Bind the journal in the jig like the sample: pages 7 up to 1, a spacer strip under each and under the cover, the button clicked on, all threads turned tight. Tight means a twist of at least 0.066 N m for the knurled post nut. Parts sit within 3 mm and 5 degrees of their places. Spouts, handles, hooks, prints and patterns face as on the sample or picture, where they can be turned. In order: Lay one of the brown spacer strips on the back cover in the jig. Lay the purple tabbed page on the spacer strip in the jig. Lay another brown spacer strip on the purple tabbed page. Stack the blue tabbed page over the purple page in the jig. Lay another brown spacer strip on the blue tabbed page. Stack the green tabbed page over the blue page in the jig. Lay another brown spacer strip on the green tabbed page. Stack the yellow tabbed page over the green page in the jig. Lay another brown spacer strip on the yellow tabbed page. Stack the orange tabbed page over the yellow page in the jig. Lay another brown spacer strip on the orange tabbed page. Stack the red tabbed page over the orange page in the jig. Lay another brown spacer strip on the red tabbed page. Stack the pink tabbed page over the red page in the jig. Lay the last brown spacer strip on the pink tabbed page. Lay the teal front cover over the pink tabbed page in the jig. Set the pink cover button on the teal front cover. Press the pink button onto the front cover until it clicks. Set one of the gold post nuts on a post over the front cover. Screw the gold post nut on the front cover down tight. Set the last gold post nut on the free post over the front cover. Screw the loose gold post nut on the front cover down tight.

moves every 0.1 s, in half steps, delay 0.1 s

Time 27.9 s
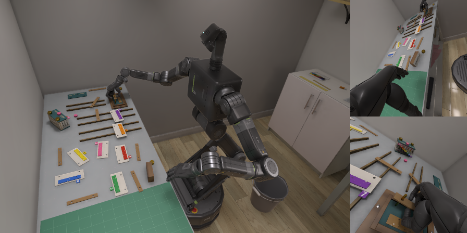C536 R399731613503599487406498466011t517528605i518565607m506544565r491541559l479540554e496694634 L522704413500600500590500456096t515512623i521394624m504394625r487393622l472396602e610686419

hold
Rt499494501i499506500m500500509r499500505l500500502
Rt499493501i499507500m500500511r499499506l500499503
Rm500501512r499499507
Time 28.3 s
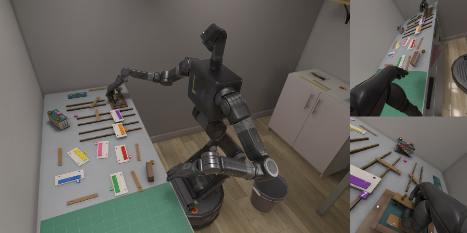C536 R400731613503599487406498466018t517524606i517570607m506543567r490540561l479540556e496694634 L522704413500600500590500456096t515512623i521394624m504394625r487393622l472396602e610686419

Rm500502512r500500508l500499503
Rm500503513r500501507
Rm499503513r500501507
Rr500502507
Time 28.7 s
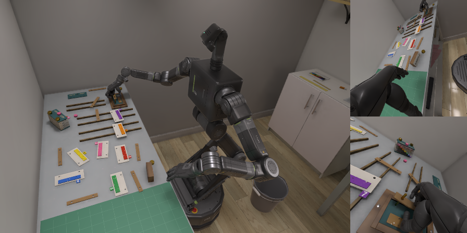C536 R400730613502599486406498466021t516521606i517572607m507542571r490540566l479539559e496694634 L522704413500600500590500456096t515512623i521394624m504394625r487393622l472396602e609685419

Rm499503513
Rm500504513
Rm500504513
Rr499501504
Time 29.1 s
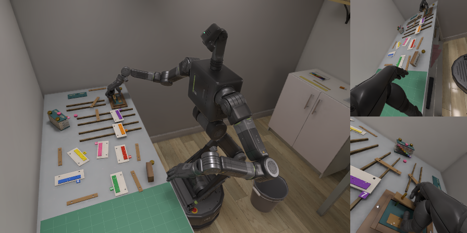C536 R400730613502599486406497466021t516521606i517572607m507542573r490541568l479539559e496694634 L522704413500600500590500456096t515512623i521394624m504394625r487393622l472396602e609685419

hold
R504536502m499504512r499501503
R504528502
R504514502r500500502
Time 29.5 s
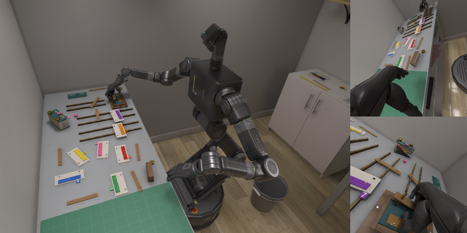C536 R400730613502599486406498466021t516521606i517572607m507543575r489541569l479539559e496694634 L522704413500600500590500456096t515512623i521394624m504394625r487393622l472396602e609685419

R504496502m499504510r500499500
R504474502
R502454501m499503508r500499497
R499442502m500501501
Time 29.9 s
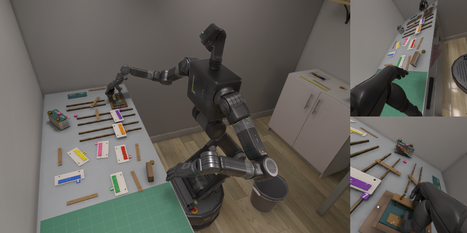C536 R400725613505599486406500466023t516521606i517573607m506546585r490540569l479539559e495692636 L522704414500600500590500456096t515512623i521394624m504394625r487393622l472396602e610686419

R499448506m500498494
R494460517m500498493r500500498
R487468532m500498494
R485478537
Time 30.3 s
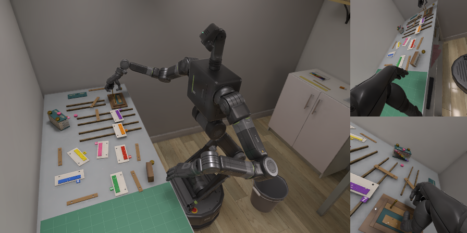C536 R399716617505599485406500466022t516521606i517573607m506544578r490540566l478539559e493688638 L522704414500600500590500456096t515512623i521394624m504394625r487393622l472396602e610686419

R487484532m500499498
R491490520m500499497
hold
hold
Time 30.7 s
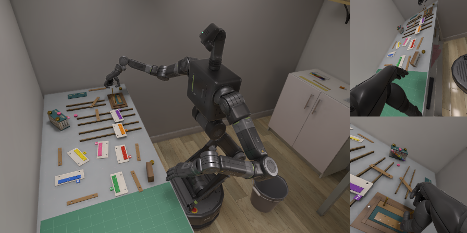C536 R397714621506599485406500466022t516521606i517573607m506543575r490540566l478539559e491685638 L522704414500600500590500456096t515512623i521394624m504394625r487393622l472396602e610686419

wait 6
R499500497
hold
hold
hold
R502490490502498501500t499494501i499506500
R505482476t498491505i498509505
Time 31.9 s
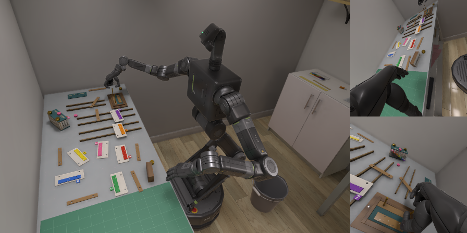C536 R397714621505599485406500466022t516521606i517573607m506543574r490540566l478539559e491685638 L522704414500600500590500456096t515512623i521394624m504394625r487393622l472396602e610686419

R511482450504496502500t499492505
R517488426505494503500
R522496402509492504500
R526502384511490505500
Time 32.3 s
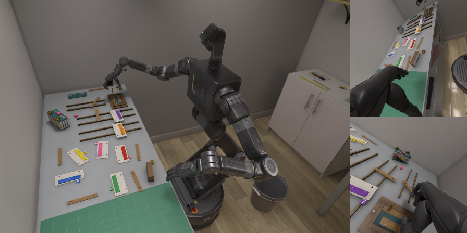C536 R400711610504599489407500463035t515512611i515582612m506543574r490540566l478539559e492688637 L522704414500600500590500456096t515512623i521394624m504394625r487393622l472396602e610686419

R528512376510490507500
R526524380510490507500
R522538398508490506500
R519544418506492505500
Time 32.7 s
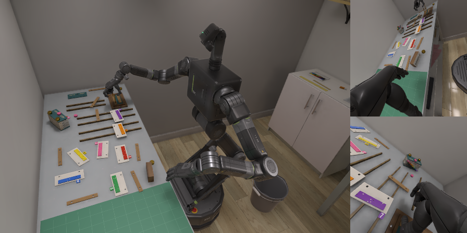C536 R405715586500600497410499456035t515512611i515582612m506543574r490540566l478539559e492693631 L522704414500600500590500456096t515512623i521394624m504394625r487393622l472396602e610686419

R512540448
R506530469502498501500
R502522487
R500516496
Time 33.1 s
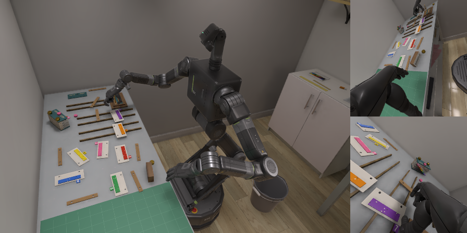C536 R407722576498600499411498453035t515512611i515582612m506543574r490540566l478539559e492697627 L522704414500600500590500456096t515512623i521394624m504394625r487393622l472396602e610686419

R500510500
R499504502
hold
R500500500
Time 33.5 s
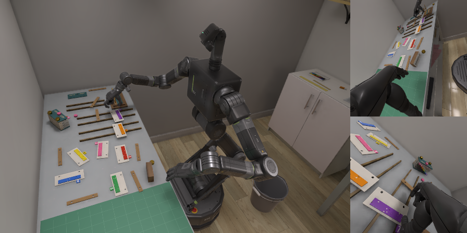C536 R407724576498600499411498453035t515512611i515582612m506543574r490540566l478539559e493698627 L522704414500600500590500456096t515512623i521394624m504394625r487393622l472396602e610686419

R500500500
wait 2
R503500495t500497505i500503505
R508500488
R518500475i500502503
R528500465
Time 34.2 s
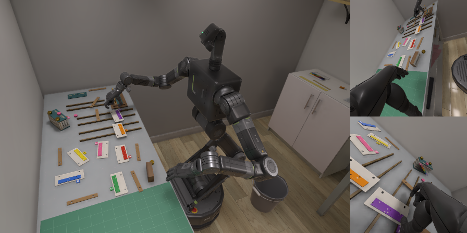C536 R409724575498600499412498453040t515509616i515585617m506543574r490540566l478539559e493698627 L522704414500600500590500456096t515512623i521394624m504394625r487393622l472396602e610686419

R532502456e510520483
R531506457e511522481
R525516466500498500500
R518524475
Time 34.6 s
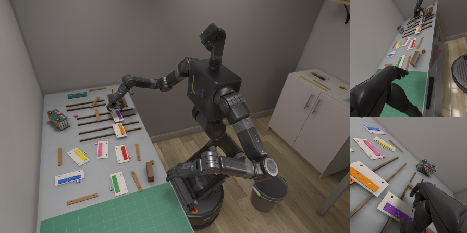C536 R415725566498600499412498453040t515509616i515584617m506543574r490540566l478539559e495702623 L522704414500600500590500456096t515512623i521394624m504394625r487393622l472396602e610686419

R508532488
R502536496
R500536500
R500530500
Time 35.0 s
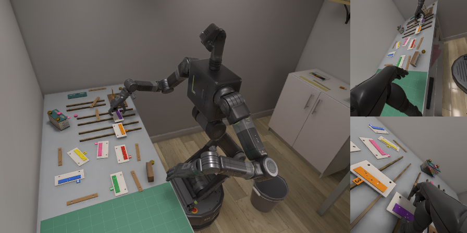C536 R417732564498600499412498453040t515509616i515584617m506543574r490540566l478539559e498704622 L522704414500600500590500456096t515512623i521394624m504394625r487393622l472396602e610686419

R499520502
R499512502
hold
hold
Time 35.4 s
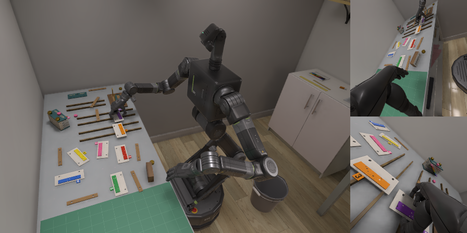C536 R417735564498600499412498453040t515509616i515584617m506543574r490540566l478539559e499705622 L522704414500600500590500456096t515512623i521394624m504394625r487393622l472396602e610686419

hold
R498506499t500503496i501497496
R498512499t500502500i501498500
Rt500506499i501495499m501500497r500501497l500500498
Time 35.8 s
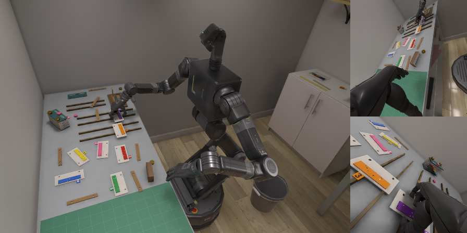C536 R417737564498600499412498453037t515511614i515582615m506543574r490540566l478539559e499705622 L522704414500600500590500456096t515512623i521394624m504394625r487393622l472396602e610686419

Rt500501499i499500500m501500500r501500500l501500500
R499496502t500503498i500497498m500500499r500500499l501500500
R499490502t500504499i500496498m500500497r500500497l501501498
R499478502r500500497l500500497
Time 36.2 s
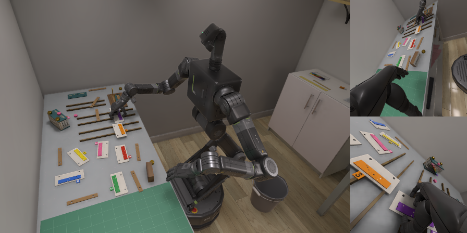C536 R417736564498600499412498453033t516514613i515580614m506543572r490540564l479539558e499705622 L522704414500600500590500456096t515512623i521394624m504394625r487393622l472396602e610686419

R497468501i500497499m500500497r500500497
R498462499t500503499m500500497r500500497l500500498
R500464500m500500497l501501498
R500472500m500500497r500501497l501501498
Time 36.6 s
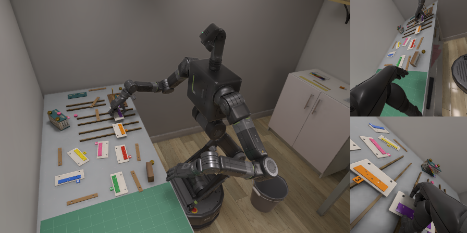C536 R417730564498600499412498453033t515514613i515580613m506543568r490540560l479540555e497704623 L522704414500600500590500456096t515512623i521394624m504394625r487393622l472396602e610686419

R499482502m500500497l500501498
Ri501496499m500501498
Rt500503499r500501499l500501499
R498500499
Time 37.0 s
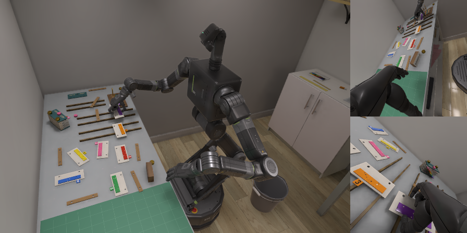C536 R417727564498600499412498453033t516514613i516580613m506544565r490541558l479541553e496703623 L522704414500600500590500456096t515512623i521394624m504394625r487393622l472396602e610686419

hold
hold
R497488512498500499500
R493472528496502498500
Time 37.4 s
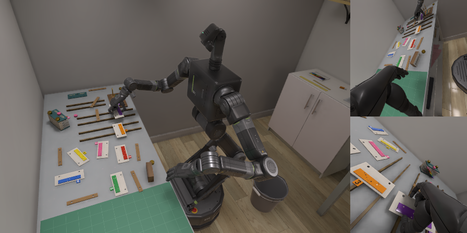C536 R416727564498600499412498453034t516514613i516580613m506544565r490542558l479541552e496703623 L522704414500600500590500456096t515512623i521394624m504394625r487393622l472396602e610686419

R488450554495504496500
R483436578494504495500
R476440606490506493500
R475456623488508492500
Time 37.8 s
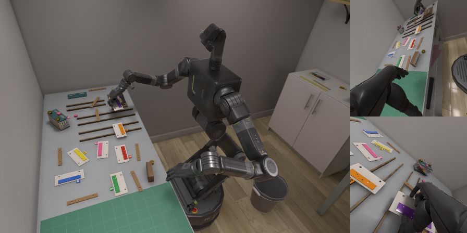C536 R414716579501600494410499455034t516514613i516580613m506544565r490542558l479541552e495696632 L522704414500600500590500456096t515512623i521394624m504394625r487393622l472396602e610686419

R472476633488508492500e516470541
R473490631488506492500
R477500613490506493500
R480502593492506494500
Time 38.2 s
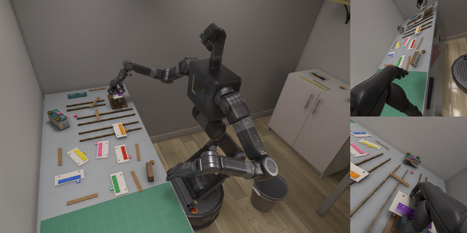C536 R409712604506599485408500460034t515514612i516580613m506544565r490542558l479541552e498690639 L522704414500600500590500456096t515512623i521394624m504394625r487393622l472396602e610686419

R485506564495504497500
R491506538496502498500
R495510515
R498510504
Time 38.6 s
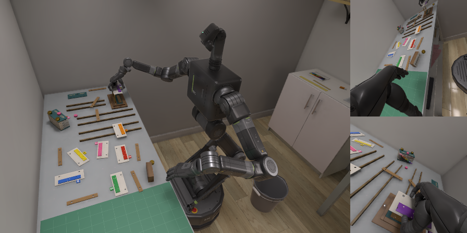C536 R407714614508598482408500462034t515514612i516580613m506544565r490542558l479541552e498689640 L522704414500600500590500456096t515512623i521394624m504394625r487393622l472396602e610686419

R499510497
R499506497
hold
hold
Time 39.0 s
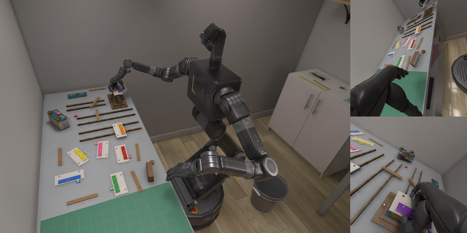C536 R407716614508598482408500462034t515514612i516580613m506544565r490542558l479541552e498689640 L522704414500600500590500456096t515512623i521394624m504394625r487393622l472396602e610686419

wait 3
R500498500500502500500
R498498499
R497498501498502499500
hold
R498502499
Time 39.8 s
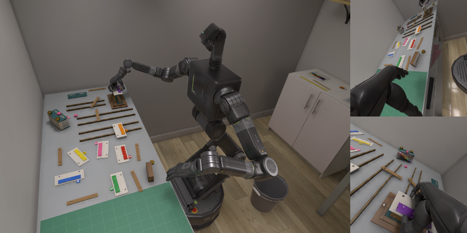C536 R406715614508598481407500463034t515514612i516580613m506544565r490542558l479541552e498689640 L522704414500600500590500456096t515512623i521394624m504394625r487393622l472396602e610686419

R499506497
R497508496
R496508498
R496504498
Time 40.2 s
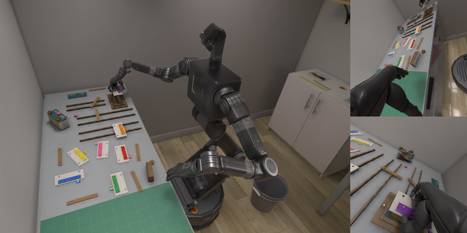C536 R406717614508598481407500463034t515514612i516580613m506544565r490542558l479541552e498690639 L522704414500600500590500456096t515512623i521394624m504394625r487393622l472396602e610686419

R501504498
R503502499
R504502502
R502500501
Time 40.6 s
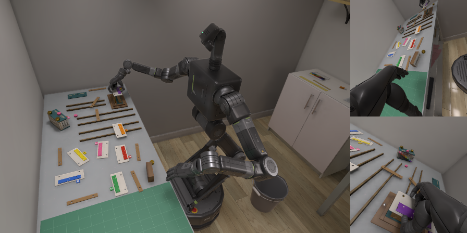C536 R406718614508598481407500463034t516514612i516580613m506544565r490542558l479541552e499690639 L522704414500600500590500456096t515512623i521394624m504394625r487393622l472396602e610686419

R498502499
R496504498
R498504499
hold
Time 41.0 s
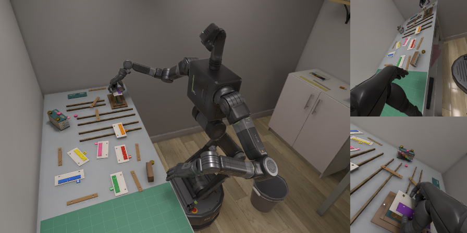C536 R406718614508598481407500463034t516514612i516580613m506544565r490542558l479541552e499691639 L522704414500600500590500456096t515512623i521394624m504394625r487393622l472396602e610686419

R500500500
hold
hold
R498498499500502500500t501503500m500500499r499501499
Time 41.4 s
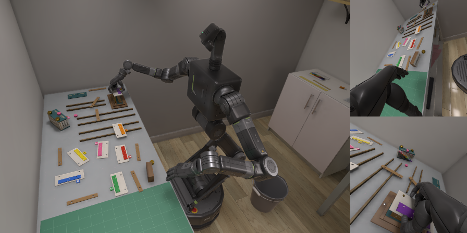C536 R406719614508598481407500463034t516514612i516580613m506544565r490542558l479541552e499691639 L522704414500600500590500456096t515512623i521394624m504394625r487393622l472396602e610686419

R499498497
R499500497500502500500
R499500497500502500500
R499500497502502501500
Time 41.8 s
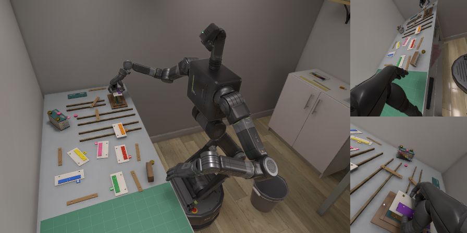C536 R406719614507598481407500464034t516514613i516580613m506544564r490542557l478541552e499691639 L522704414500600500590500456096t515512623i521394624m504394625r487393622l472396602e610686419

R499500497504502500500
R499502497
R499500497504500502500
hold
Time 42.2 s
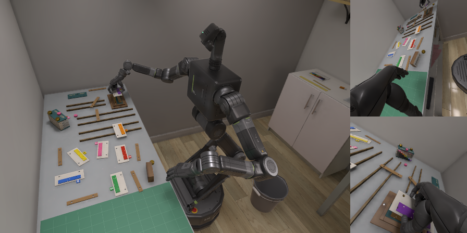C536 R406719614507598483406501465034t516514613i516580613m506544564r490542557l478541552e499691639 L522704414500600500590500456096t515512623i521394624m504394625r487393622l472396602e610686419

hold
R500500500
hold
hold
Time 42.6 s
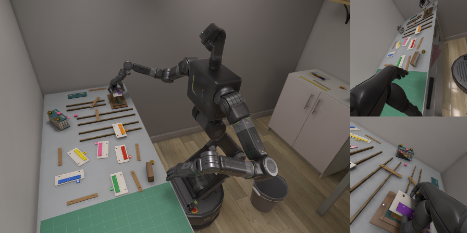C536 R406719613506598484406500465034t516514613i516580613m506544564r490542557l478541552e499691639 L522704414500600500590500456096t515512623i521394624m504394625r487393622l472396602e610686419

hold
R501500498504500502500
R501504498509498504500
R501510498
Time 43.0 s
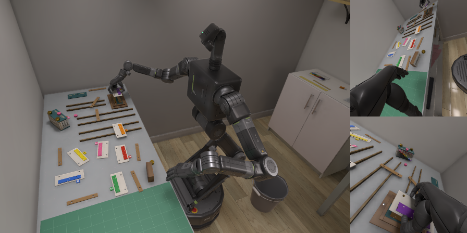C536 R406720614505599486407500464034t516514613i516580613m506544564r490542557l478541552e500691639 L522704414500600500590500456096t515512623i521394624m504394625r487393622l472396602e610686419

R500516500506498501500
R500524500
R498530499
R501534498
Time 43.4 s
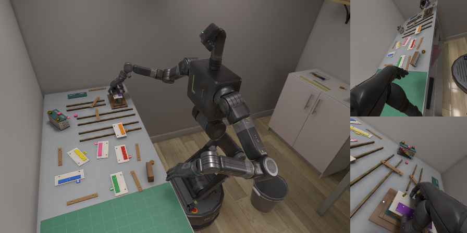C536 R406724614505599489407501463033t516514613i516580613m506544564r490542557l478541552e500692638 L522704414500600500590500456096t515512623i521394624m504394625r487393622l472396602e610686419

R501534498i499497499
R501532498t501503499
R500530500
R502528501i500496499
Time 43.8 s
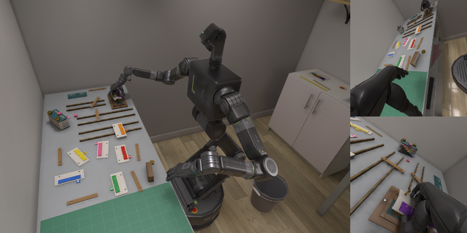C536 R406729613504599489407499463032t516515612i515580612m506544564r490542557l478541552e501694637 L522704414500600500590500456096t515512623i521394624m504394625r487393622l472396602e610686419

R504526502i500498500
R504520502t500501500i500499501
R504516502t500499501i500500502
Rt500499503i500501505
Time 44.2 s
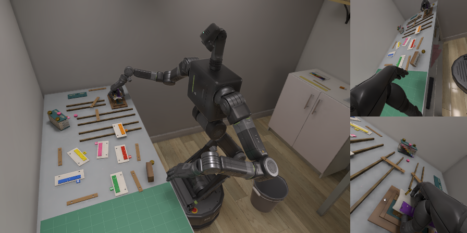C536 R406730613503599488407498464033t516515612i515580610m506544564r490542557l478541552e501695637 L522704413500600500590500456096t515512623i521394624m504394625r487393622l472396602e610686419

Rt500498504i500502506
Rt499497505i499503507
R503516499t499496507i499506511m500500502r500499501l500499501
Rt499492509i500504510m500499505r500500503l500498504
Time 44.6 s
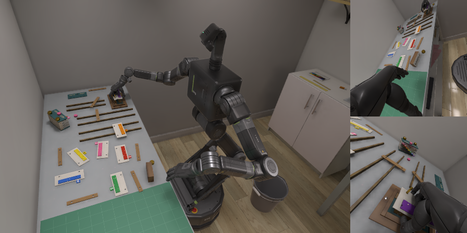C536 R406732614505599489407500464039t515511618i514585619m506544564r490542558l478541552e502695637 L522704414500600500590500456096t515512623i521394624m504394625r487393622l472396602e610686419

Rt502495506i501505506m500499507r500500504l500499503
Rt502496503m500500506r500499503l500500503
Rt500498500i500501500m500500505r500500502l500500503
Rr500500502l501500502
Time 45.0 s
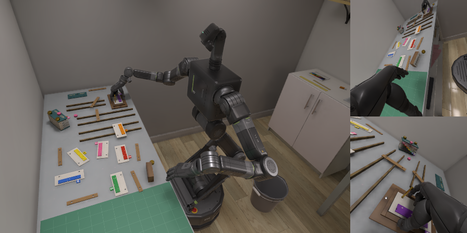C536 R406732614505599489407500464047t517505625i515590625m506543572r490541562l478540557e502695637 L522704414500600500590500456096t515512623i521394624m504394625r487393622l472396602e610686419

R498498499m500500502r500500502l501500502
Rr500500502
Rr500500502
Rl500499501
Rr500499501
Rr500499501
R500494500
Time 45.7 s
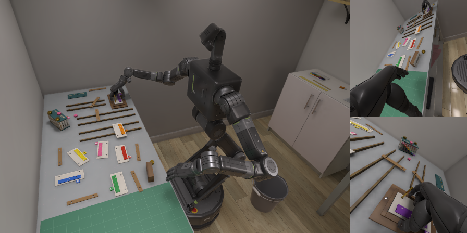C536 R406731614505599489407500464048t515503624i515590625m506543574r490541565l478539559e501695637 L522704414500600500590500456096t515512623i521394624m504394625r487393622l472396602e610686419

R500486500
R498472499
R498454499
R498438499
